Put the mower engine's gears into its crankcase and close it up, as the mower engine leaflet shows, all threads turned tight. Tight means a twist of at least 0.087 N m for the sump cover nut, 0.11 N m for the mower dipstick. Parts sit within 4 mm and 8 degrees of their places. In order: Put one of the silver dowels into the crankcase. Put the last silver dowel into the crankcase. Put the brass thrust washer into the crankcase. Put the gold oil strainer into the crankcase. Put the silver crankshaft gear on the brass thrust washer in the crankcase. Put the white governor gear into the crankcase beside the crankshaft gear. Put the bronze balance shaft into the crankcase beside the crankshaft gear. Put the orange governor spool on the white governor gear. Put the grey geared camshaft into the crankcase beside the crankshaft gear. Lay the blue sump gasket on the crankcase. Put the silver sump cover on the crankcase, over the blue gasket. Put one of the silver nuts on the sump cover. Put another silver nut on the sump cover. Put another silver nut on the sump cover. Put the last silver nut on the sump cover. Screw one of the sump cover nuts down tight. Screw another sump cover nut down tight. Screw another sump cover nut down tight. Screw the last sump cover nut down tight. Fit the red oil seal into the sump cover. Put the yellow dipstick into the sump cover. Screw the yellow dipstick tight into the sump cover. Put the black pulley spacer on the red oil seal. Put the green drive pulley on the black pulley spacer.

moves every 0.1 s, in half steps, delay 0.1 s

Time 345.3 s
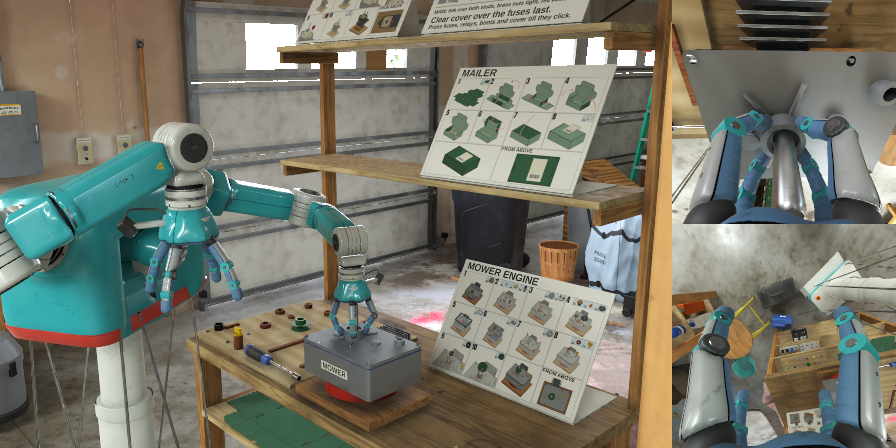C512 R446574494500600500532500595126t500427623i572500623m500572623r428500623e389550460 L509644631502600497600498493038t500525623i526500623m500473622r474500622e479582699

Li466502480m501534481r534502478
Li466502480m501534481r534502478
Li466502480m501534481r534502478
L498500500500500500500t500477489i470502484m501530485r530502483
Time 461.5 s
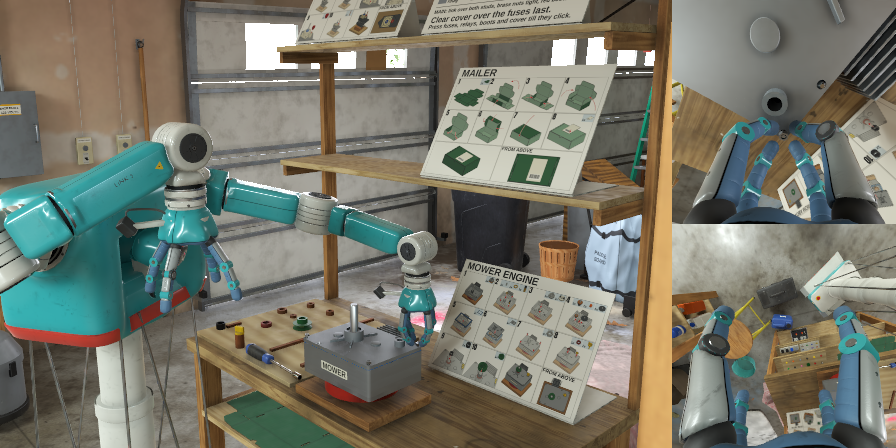C512 R445574494500600500532500595126t500427623i572500623m500572623r428500623e389550460 L544645619500600501441499581021t500517623i516500623m500483624r483500624e487578661

L498496502500388500500
L498496500500388500500
L498498500500390498500e500498502
L498498502500388498500
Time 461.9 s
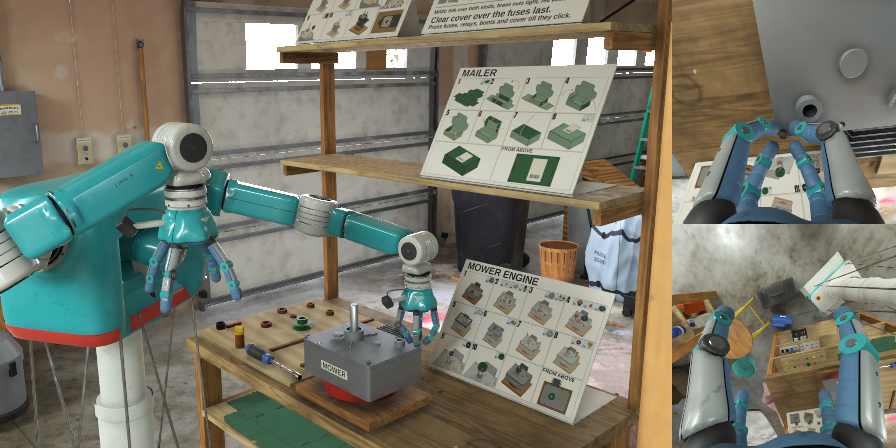C512 R445574494500600500532500595126t500427623i572500623m500572623r428500623e389550460 L544645619499600501400499510021t500517623i516500623m500483624r483500624e487579661

L498496502500388498500
L496498501498388500500
L498498500498388500500
L498496500500388500500
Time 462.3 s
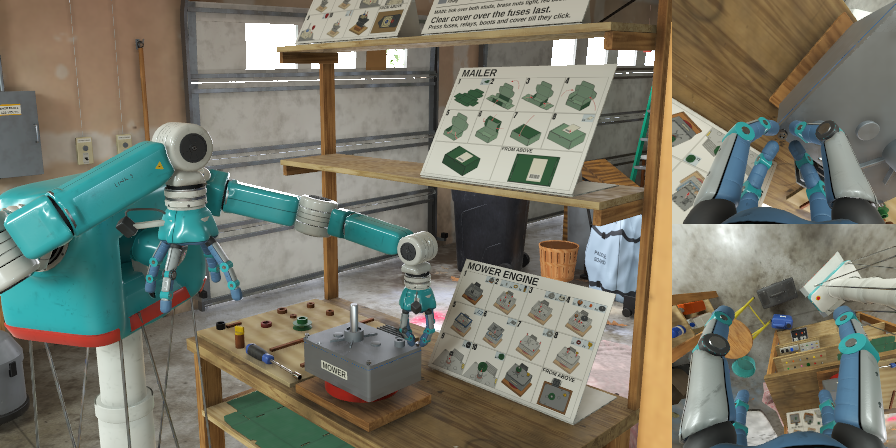C512 R445574494500600500532500595126t500427623i572500623m500572623r428500623e389550460 L544645619499600501427500432021t500517623i516500623m500483624r483500624e487580661

L498496500500390498500e500500502
L498496500500388498500
L498496502500386498500
L498502500500388500500
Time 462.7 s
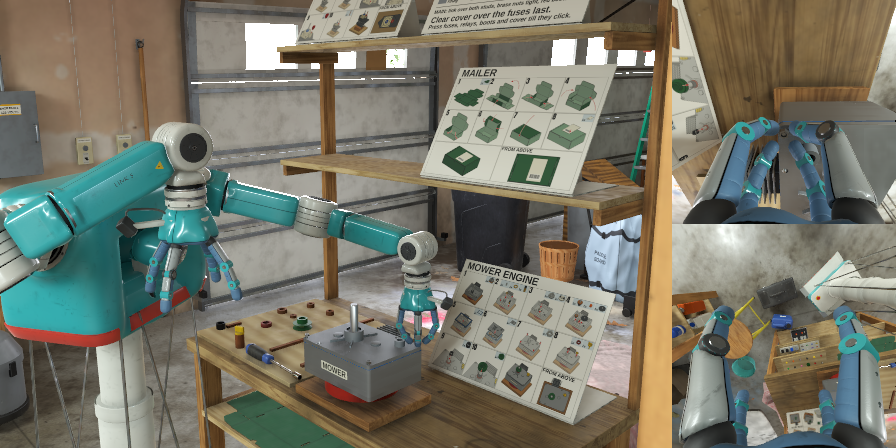C512 R446574494500600500532500595126t500427623i572500623m500572623r428500623e389550460 L544645619500600501502501400021t500517623i516500623m500483624r483500624e487580661

L498504500500396500500
L498504500500434500500
hold
L498498500
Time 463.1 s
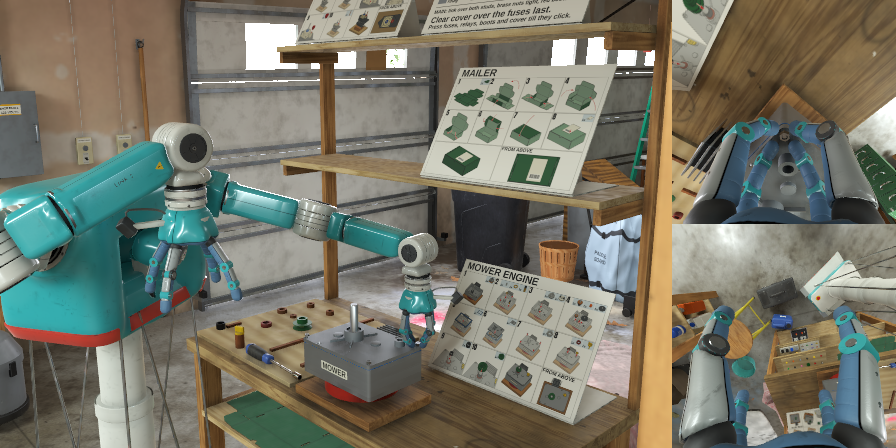C512 R445574494500600500532500595126t500427623i572500623m500572623r428500623e389550460 L544646619499600502559502419021t500517623i516500623m500483623r484500623e486582660

L498498500500500498500
Lr499500500
hold
Lt500496500i495500500m500505500r504500500
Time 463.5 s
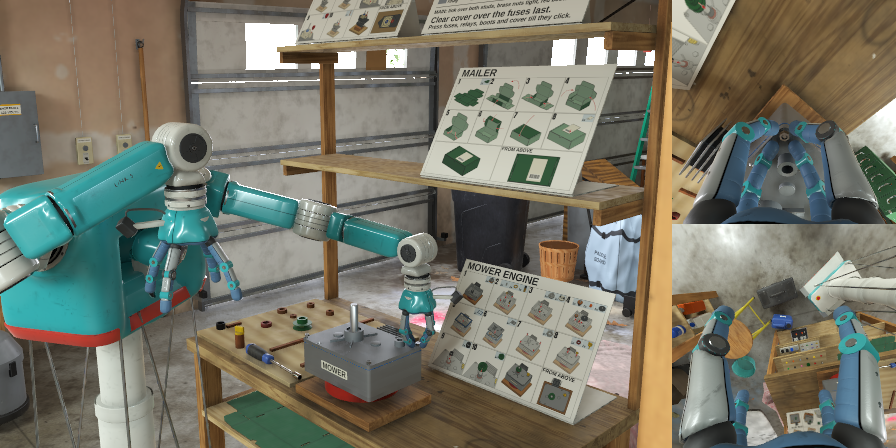C512 R445574494500600500532500595126t500427623i572500623m500572623r428500623e389550460 L544646619500600501559501419020t500517623i516500623m500483623r484500623e486582661

L500496500t500495500m500506500r505500500
L502494500498500500500t500495500i494500500
L502494500t500495500i494500500m500506500r506500500
L500496500500500500500t500495500i494500500m500506500r506500500
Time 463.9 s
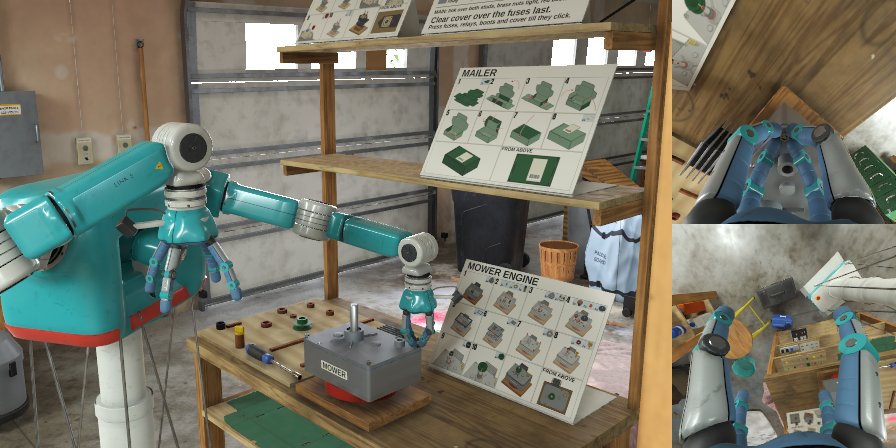C512 R446574494500600500532500595126t500427623i572500623m500572623r428500623e389550460 L545646619499600501559501419011t500512623i512500624m500488624r488500623e486582660

Lt500495500i494500500m500504500r502500500
L498498500500508500500t500499499i497500498m500504498r503500498
L498500502500546500500t500495497i491500495m500510494r509500495e502496502
L498502500500588500500t500491494i485500490m500516490r516500491
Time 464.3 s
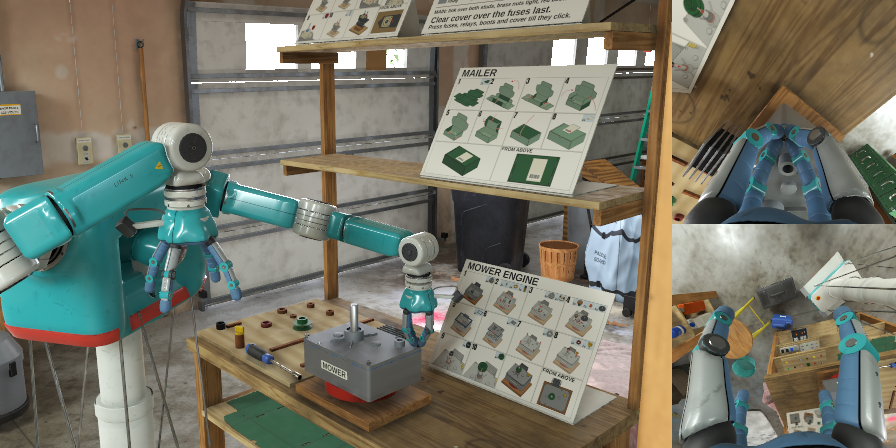C512 R445574494500600500532500595126t500427623i572500623m500572623r428500623e389550460 L545646619499600501553501415007t500510624i509500624m500489625r489500624e486582660

L498502500500608500500t500489494i485500491m500516490r516500491
L498504500500612500500t500489494i485500491m500516491r518500490
L498506500502612500500t500491495i488500493m500514492r516500491
L498510500502612502500i488500493r513500493e499496496
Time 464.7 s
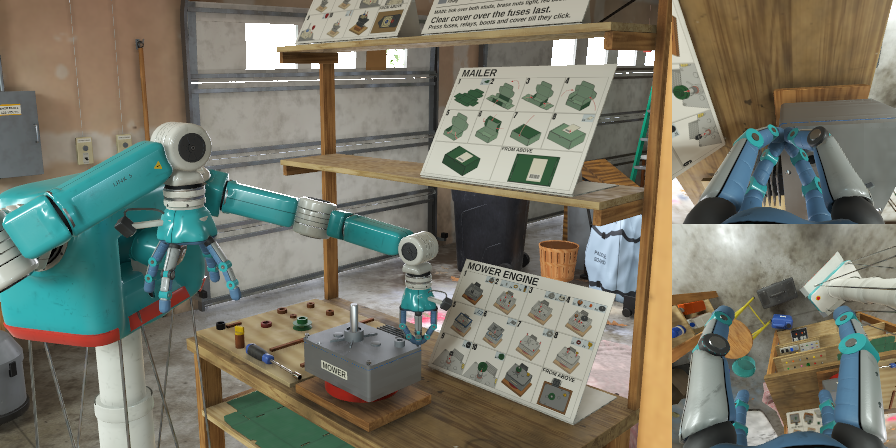C512 R445574494501600500532500595126t500427623i572500623m500572623r428500623e389550460 L545645619500600500476500403000t500507622i505500622m500493622r492500622e487581660

L498510502502612502500i487500492m500514492r514500492
L498510502500612502500t500492495i486500491m500515491r515500491
L498510502500612502500
L498510502500612500500
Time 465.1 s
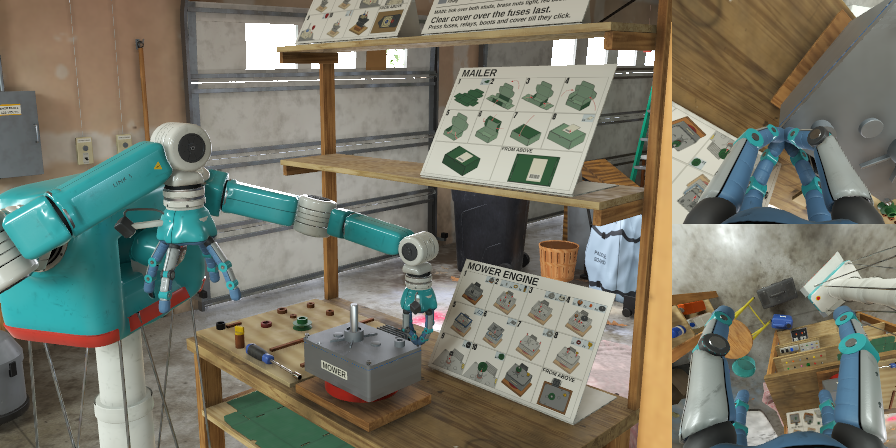C512 R445574494501600500532500595126t500427623i572500623m500572623r428500623e389550460 L545645619499600501412500453000t500507622i506500622m500493622r492500622e487580660

L499510504500612500500
L499510504502612500500
L499510504502612502500e499498496
L501510504502612502500e499496494
